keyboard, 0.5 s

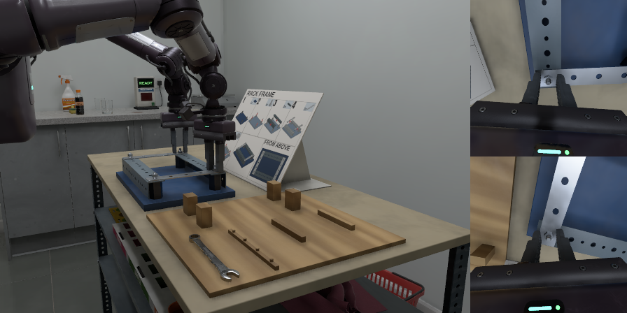R -54 229 979, 0 100 0, -73 0 68, 24. L -181 230 1228, 0 100 0, -95 0 -32, 24. Base. Camera 309, 0 20 98, 100 1 0

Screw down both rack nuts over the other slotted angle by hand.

R> a13 r21 s6 q23 L> a11 r20 s6 q22
